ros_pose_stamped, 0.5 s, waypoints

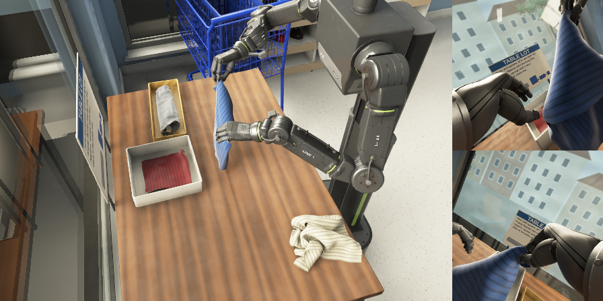R 480 -73 1141, 44 40 -81, 83 16 53, 0, tips 11 32 105, 16 42 105, 4 39 106, -11 38 102, -23 40 92. L 490 80 1031, 43 -41 -81, -83 18 -53, 29, tips 13 -18 105, 18 -60 106, 3 -60 106, -12 -60 103, -24 -63 93. Base. Camera 633 936 1906, -11 -67 -74, -98 20 -3
right_pose: {position: {x: 0.4802, y: -0.0731, z: 1.1407}, orientation: {x: 0.572, y: 0.759, z: 0.306, w: 0.059}}
right_gripper: {position: 0.0000}
right_thumb: {thumb_x: 0.0106, thumb_y: 0.0323, thumb_z: 0.1050}
right_index: {index_x: 0.0164, index_y: 0.0415, index_z: 0.1052}
right_middle: {middle_x: 0.0036, middle_y: 0.0394, middle_z: 0.1057}
right_ring: {ring_x: -0.0105, ring_y: 0.0384, ring_z: 0.1024}
right_little: {little_x: -0.0234, little_y: 0.0399, little_z: 0.0921}
left_pose: {position: {x: 0.4903, y: 0.0798, z: 1.0315}, orientation: {x: -0.564, y: 0.765, z: -0.306, w: 0.055}}
left_gripper: {position: 0.0291}
left_thumb: {thumb_x: 0.0129, thumb_y: -0.0183, thumb_z: 0.1048}
left_index: {index_x: 0.0177, index_y: -0.0597, index_z: 0.1064}
left_middle: {middle_x: 0.0033, middle_y: -0.0602, middle_z: 0.1059}
left_ring: {ring_x: -0.0117, ring_y: -0.0605, ring_z: 0.1034}
left_little: {little_x: -0.0239, little_y: -0.0635, little_z: 0.0926}
base: {forward: 0.0000, left: 0.0000, turn_left: 0.000}

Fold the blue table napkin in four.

right_pose: {position: {x: 0.4800, y: -0.0731, z: 1.1407}, orientation: {x: 0.572, y: 0.759, z: 0.306, w: 0.059}}
right_thumb: {thumb_x: 0.0146, thumb_y: 0.0527, thumb_z: 0.0967}
right_index: {index_x: 0.0160, index_y: 0.0287, index_z: 0.1004}
right_middle: {middle_x: 0.0041, middle_y: 0.0331, middle_z: 0.1024}
right_ring: {ring_x: -0.0105, ring_y: 0.0388, ring_z: 0.1024}
right_little: {little_x: -0.0233, little_y: 0.0399, little_z: 0.0921}
left_pose: {position: {x: 0.4902, y: 0.0798, z: 1.0315}, orientation: {x: -0.564, y: 0.765, z: -0.306, w: 0.055}}
left_gripper: {position: 0.0406}
left_thumb: {thumb_x: 0.0129, thumb_y: -0.0123, thumb_z: 0.1048}
left_index: {index_x: 0.0177, index_y: -0.0657, index_z: 0.1054}
left_middle: {middle_x: 0.0031, middle_y: -0.0658, middle_z: 0.1050}
left_ring: {ring_x: -0.0107, ring_y: -0.0664, ring_z: 0.1024}
left_little: {little_x: -0.0230, little_y: -0.0679, little_z: 0.0914}
base: {forward: 0.0001, left: 0.0000, turn_left: 0.000}
